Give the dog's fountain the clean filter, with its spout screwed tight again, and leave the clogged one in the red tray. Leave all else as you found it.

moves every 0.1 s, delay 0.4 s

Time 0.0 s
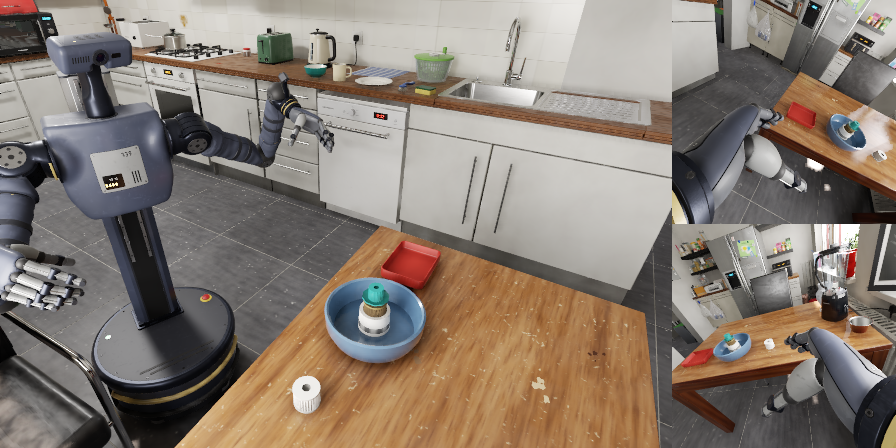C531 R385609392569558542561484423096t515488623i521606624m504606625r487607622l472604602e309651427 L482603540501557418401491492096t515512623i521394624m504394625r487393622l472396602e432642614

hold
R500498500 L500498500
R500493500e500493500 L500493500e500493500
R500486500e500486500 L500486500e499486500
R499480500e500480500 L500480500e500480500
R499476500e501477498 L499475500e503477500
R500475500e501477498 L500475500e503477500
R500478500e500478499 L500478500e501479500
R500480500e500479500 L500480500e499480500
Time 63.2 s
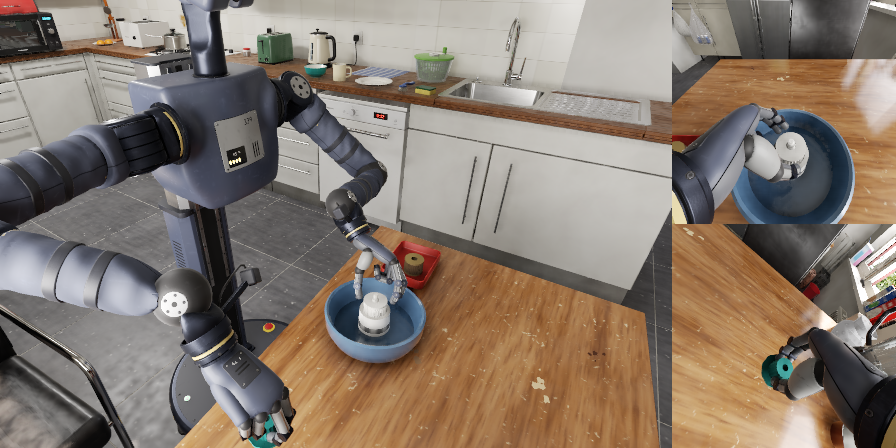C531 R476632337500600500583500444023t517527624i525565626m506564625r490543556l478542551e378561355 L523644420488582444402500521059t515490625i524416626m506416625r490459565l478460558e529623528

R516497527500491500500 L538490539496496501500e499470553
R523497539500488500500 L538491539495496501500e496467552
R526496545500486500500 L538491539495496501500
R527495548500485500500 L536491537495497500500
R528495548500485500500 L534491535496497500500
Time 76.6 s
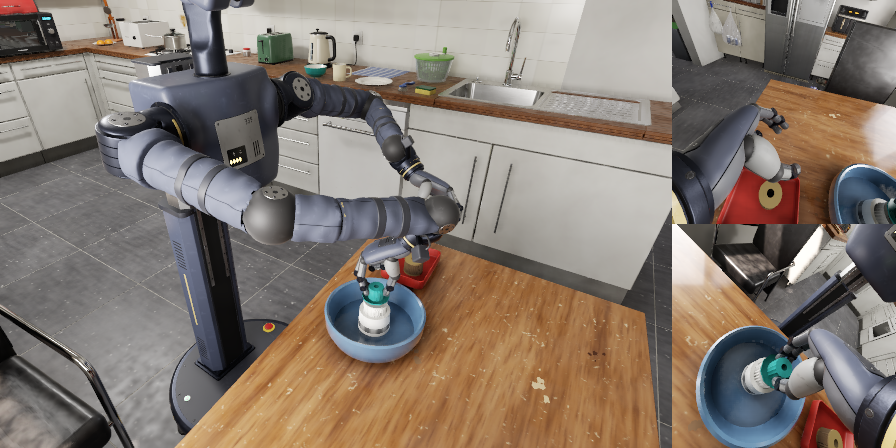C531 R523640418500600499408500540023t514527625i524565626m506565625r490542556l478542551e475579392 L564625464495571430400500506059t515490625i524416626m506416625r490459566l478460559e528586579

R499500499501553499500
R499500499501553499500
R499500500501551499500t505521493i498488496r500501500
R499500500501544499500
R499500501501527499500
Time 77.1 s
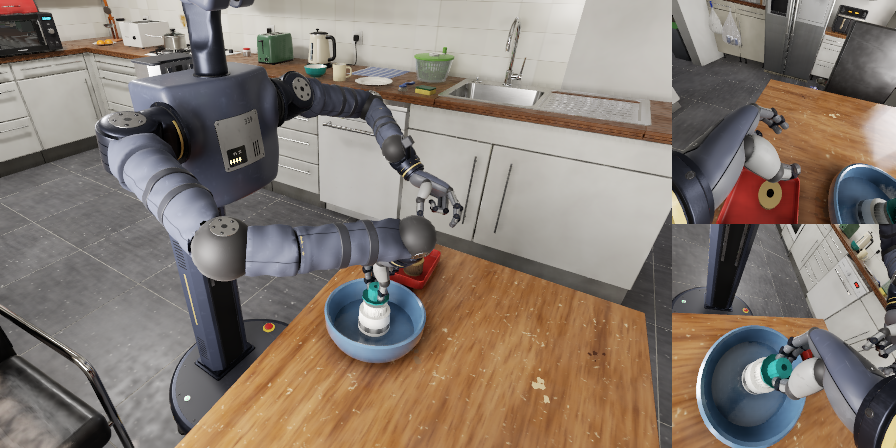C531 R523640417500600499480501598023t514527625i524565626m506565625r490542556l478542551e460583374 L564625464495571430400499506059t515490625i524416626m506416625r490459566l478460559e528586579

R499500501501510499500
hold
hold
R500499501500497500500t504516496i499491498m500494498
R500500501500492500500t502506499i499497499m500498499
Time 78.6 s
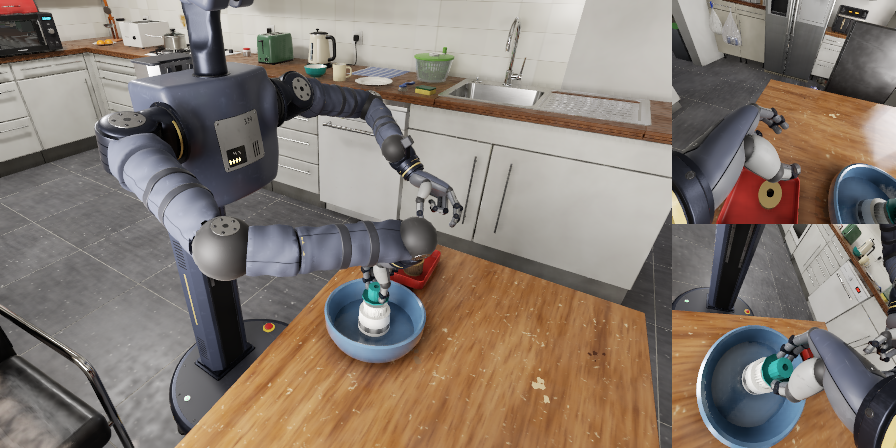C531 R523640417500600500458500591034t514522625i524571626m506570625r490543556l478542551e460583374 L564625464495571430400500506059t515490625i524416626m506416625r490459566l478460559e528586579

R501500499499446500500r500500502l500500502
R501500499499446500500r500500502
R500500499499445500500r500500502
R500500500499445499500r500500502l501500501
R500500500499446499500r500500502e496494491
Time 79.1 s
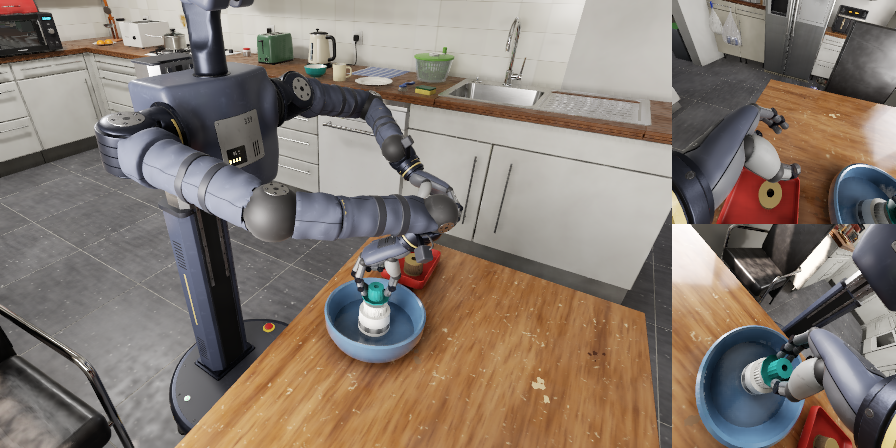C531 R523640418500600501401500514033t515523625i524571626m506570625r490540562l478540557e475578392 L564625464495571430400500506059t515490625i524416626m506416625r490459566l478460559e528586579

R500500500500446500500e492502485
R500500500500446500500l500499501e490499482
R500499500500446500500
R499499500500447500500
R499500500500447500500
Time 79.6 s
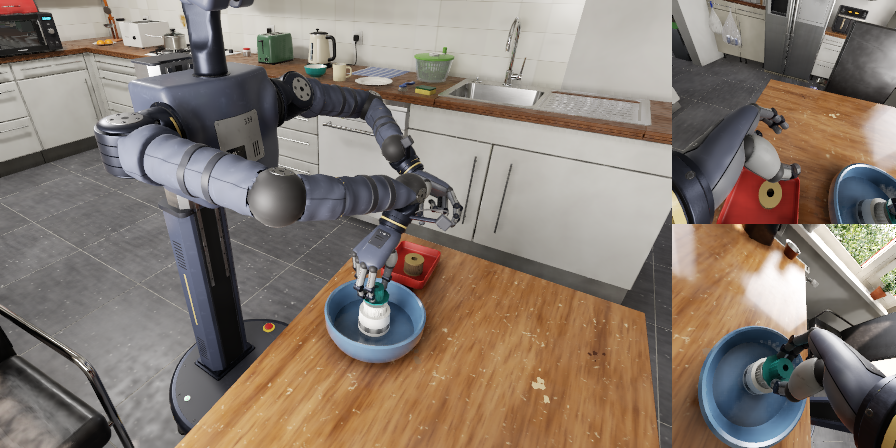C531 R523640417500600500436500423033t515523625i524571626m506570625r490540566l479540559e477573394 L564625464495571430400499506059t515490625i524416626m506416625r490459566l478460559e528586579

R500500499500446500500
R500500499500446500500
R499500500500446500500
R499500500500446500500
R499500500501447500500
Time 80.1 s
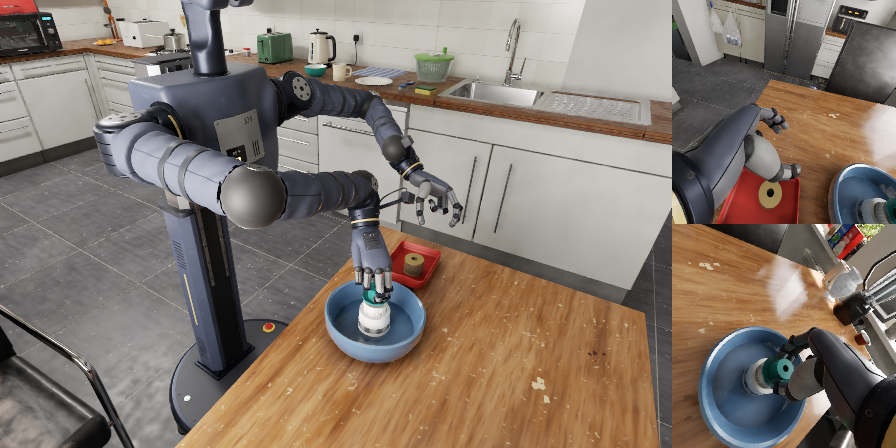C531 R523640417500600500530500405033t515523625i524571626m506570625r490540566l479539560e470566383 L564625464495571430400500506059t515490625i524416626m506416625r490459566l478460559e528585579

R500500499501447500500
R500499499501450500500
R501499499501457500500e487478495
R502499499501474499500
R502499499501491499500
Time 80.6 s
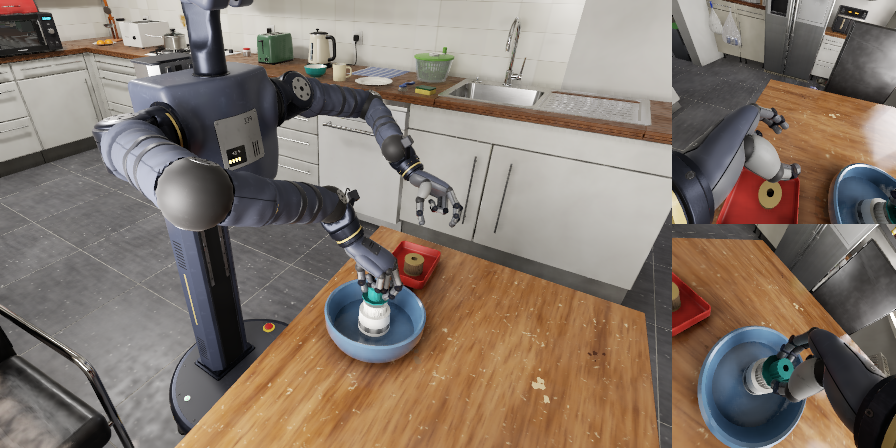C531 R522640418499600499596501474033t515523625i524571626m506570625r490540566l479539560e455557368 L564625464495571430400500506059t515490625i524416626m506416625r490459566l478460559e528585579

R501500499
hold
hold
hold
hold
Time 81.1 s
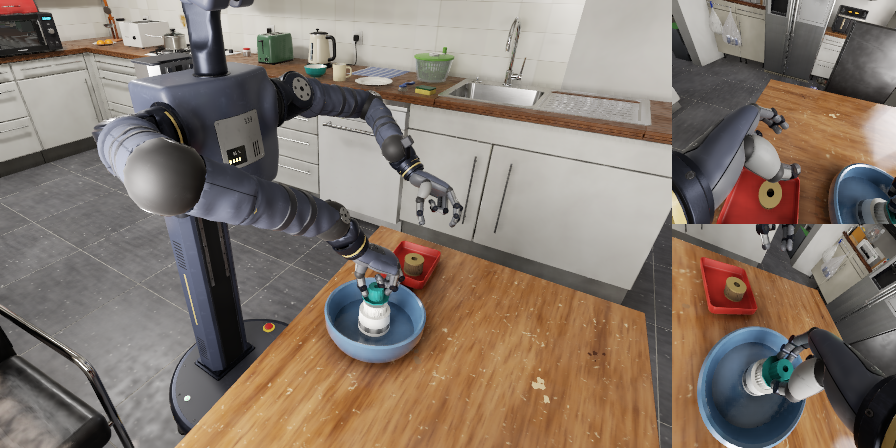C531 R523640418500600500597500525033t515523625i524571626m506570625r490540566l479539560e449550364 L564625464495571430400500506059t515490625i524416626m506416625r490459566l478460559e528586579

R501500500
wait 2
Rt500501500i500494500m500496500
R500500500500501500500m500495500
R500500500500503500500i500493500m500495500
R500500500500506500500i500495500m500495500
R500500500500511500500t501506499i499497499m500499499
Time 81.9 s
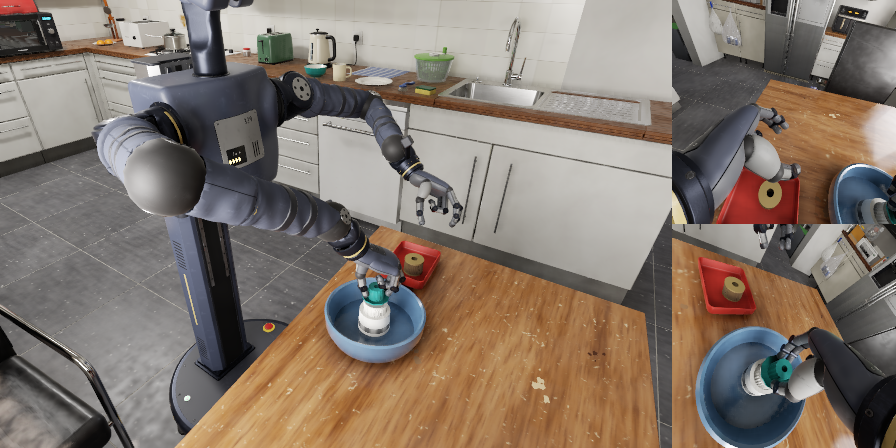C531 R523640417500600500597500525033t515522625i524571626m506570625r490540566l479539560e449550364 L564625464495571430400500506059t515490625i524416626m506416625r490459566l478460559e528586579

R499500500500518500500t501512497i499496498m500498498r500500497l501501498
R499500500500528500500t502515497i499494498m500496498e508512503
R500500499500538500500t502514497i499493498m500494498r500500497l501500497
R500500500500546500500t502514497i499492498m500492498r500500497l500500497
R500500500500550500500i498491497r500500497
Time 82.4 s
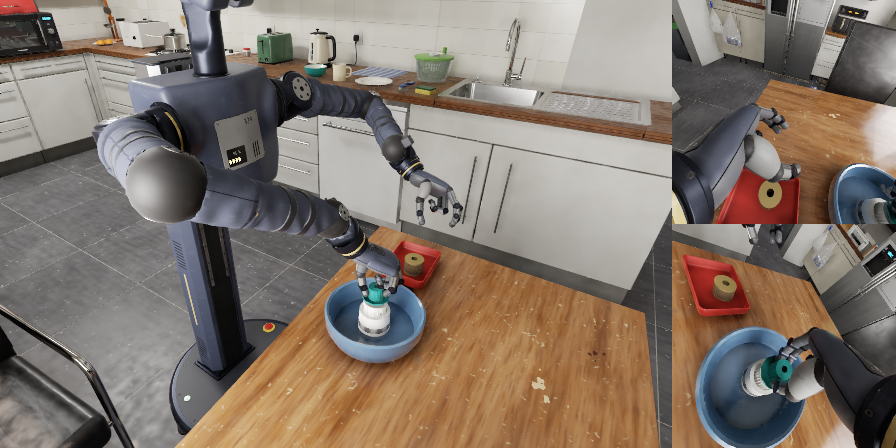C531 R523640417500600500599500512026t515524625i524564626m506565625r490540566l479539560e449552364 L564625464495571430400500506059t515490625i524416626m506416625r490459566l478460559e528586579

R500500500499552500500t502517496m500491497r500500497l500500498
R500500500499553501500t503519495i498490497r500500497l500501498
R500500500500553501500t503520494m499491496l501501498
R500500500500552500500r500501497l500501498
R500500500499552500500t504520494l500501498e522513529
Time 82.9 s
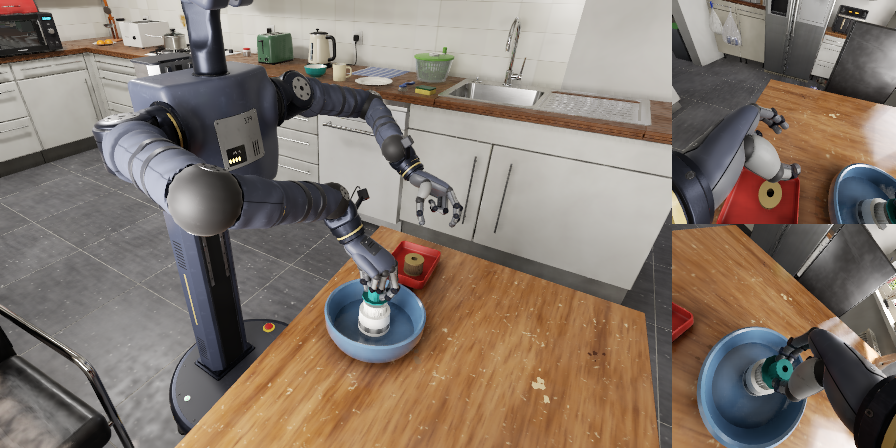C531 R523640417500600501579500439024t514526624i524563625m506565625r490540561l479540555e458560369 L564625464495571430400500506059t515490625i524416626m506416625r490459566l478460559e528585579

R500500501500552501500e523500532
R500499501500553501500r499501499l500501499e516509526
R501499501500553500500
R500500500501552500500
R500500501501552500500t504519495m500490496r500502499e506512513
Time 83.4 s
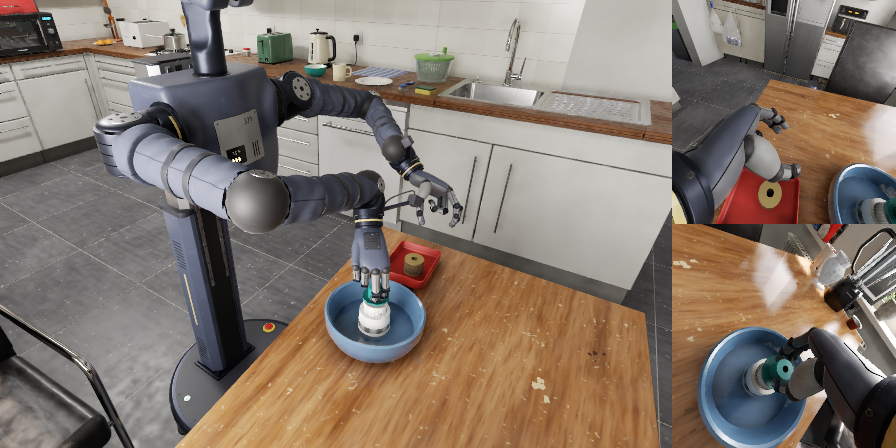C531 R523641417501600500495500400023t514526624i524563625m505565625r490541557l478541552e472569385 L564625464495571430400500506059t515490625i524416626m506416625r490459566l478460559e528586579

R501500501500553500500
R501500501500552500500e501505504
R501500500501552499500
R501500500501552499500
R501500500500553500500e489502482
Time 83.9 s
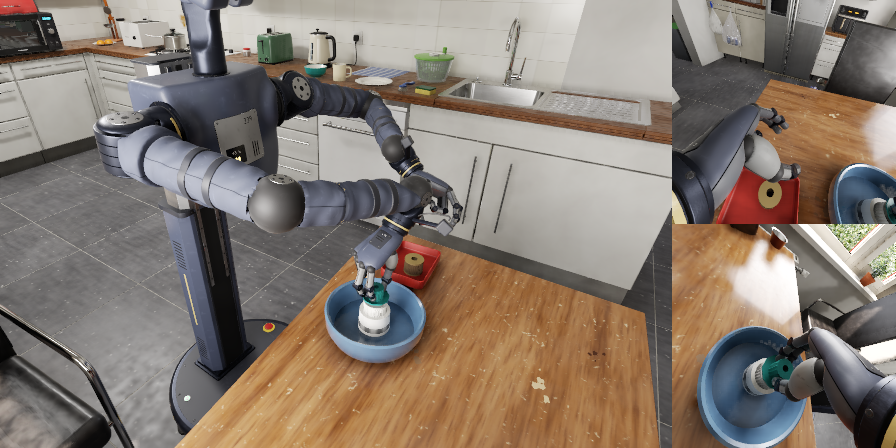C531 R523641417500600500415500448023t514527624i524564626m506565625r490543556l478542551e477576395 L564625464495571430400500506059t515490625i524416626m506416625r490459566l478460559e528585579

R501500500500553500500
R501500500500552499500e476500466
R501500500501552499500
R500500499501553499500e465510461
R501500499500553499500
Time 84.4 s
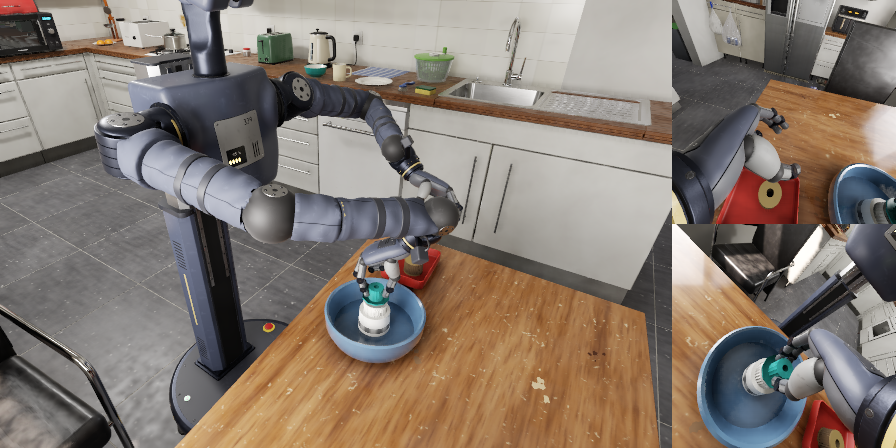C531 R523641417499600499409500541023t515527624i524564626m506565625r490543556l478542551e475579392 L564625464495571430400500506059t515490625i524416626m506416625r490459566l478460559e528586579

R501500499500553499500
R500500499500552499500
R500500499500549499500t501518494i498488496
R500500499500544499500
R500499500501527499500
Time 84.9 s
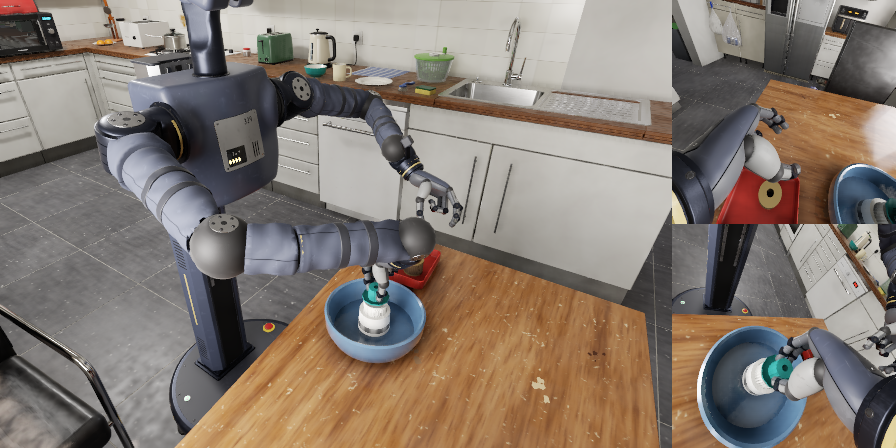C531 R523641417499600499481501598023t516527624i524564626m506565625r490543556l478542551e460582373 L564625464495571430400500506059t515490625i524416626m506416625r490459566l478460559e528585579

hold
R500500499500501499500
hold
Rt502514497i498492498m500493498
R500499499499497500500t500505499i499497499m500497499
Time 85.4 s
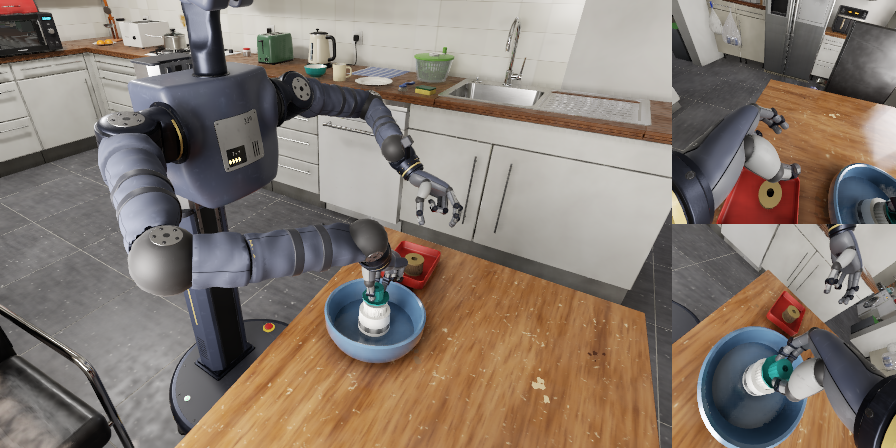C531 R523641418499600501549500587023t515526624i524563625m506565625r490543556l478542551e444579361 L564625464495571430400500506059t515490625i524416626m506416625r490459566l478460559e528586579

R500499499499493500500t500499500i500501500m500501500
R500500499500481500500t500498500i500502500m500502500
R500500500500468500500t499497500i500502500m500503500
R500500500500457500500t499496500i500503500m500504500
R500500500500451500500t500489500i500514499m500512500r500498504l501498502
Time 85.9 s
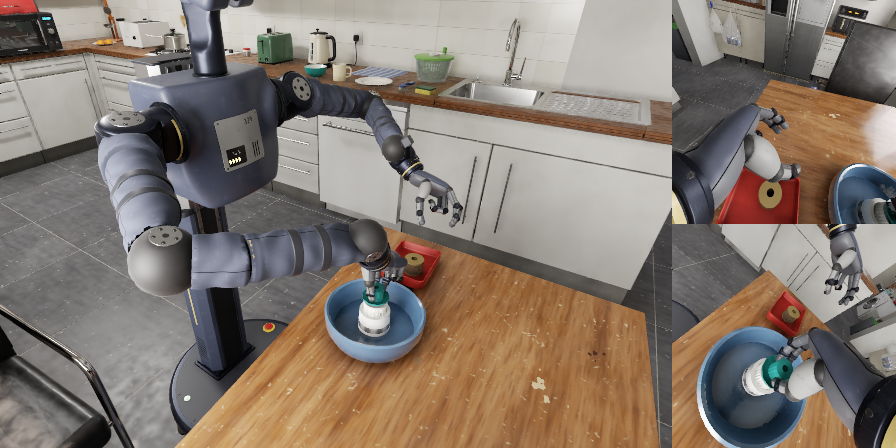C531 R523641417500600500547500588024t515526624i524565626m506566625r490543556l478542551e443579361 L564625464495571430400500506059t515490625i524416626m506416625r490459566l478460559e528586579

R500501501500448500500t500486500i500518499m500515500l500499503
R500500501500448500500r500498507l501498506
R500500501499448500500t500495500i499505500r500500504l500499504
R500500500499448500500m501502500r500500504l500500503
R500499500499448500500l500500502
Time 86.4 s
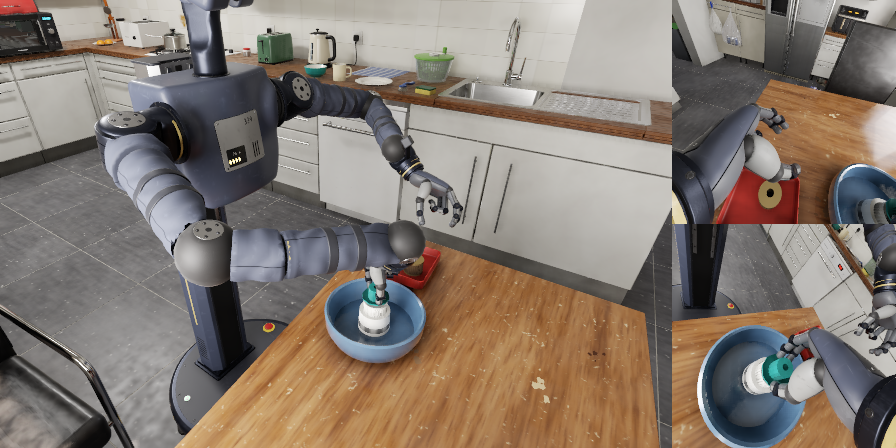C531 R523641417500600500479500598043t515517624i524576625m506575625r490542558l479541552e455582370 L564625464495571430400500506059t515490625i524416626m506416625r490459566l478460559e528586579

R500500500498448500500r500500502
R500501500498447500500
R500502499499447500500r500499501l500500501
R500504499499448500500r500499501
R500505499499448500500e501496502
